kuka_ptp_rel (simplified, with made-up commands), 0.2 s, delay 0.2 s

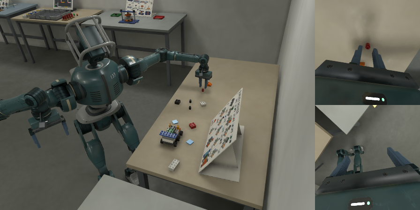R joints 140 69 -110 104 -66 112 -143, 369 -361 306, 0 0 -100, 0 -100 0, 110. L joints 103 114 -104 79 85 -87 -104, 181 707 46, 0 0 -100, -94 -35 0, 30. Torso joints 305. Base. Camera 1295 -411 996, -69 44 -58, 58 81 -7

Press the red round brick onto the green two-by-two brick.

L: PTP_REL {A1 -0.07, A2 -0.08, A3 -2.16, A4 0.00, A5 0.22, A6 2.43, A7 0.25}
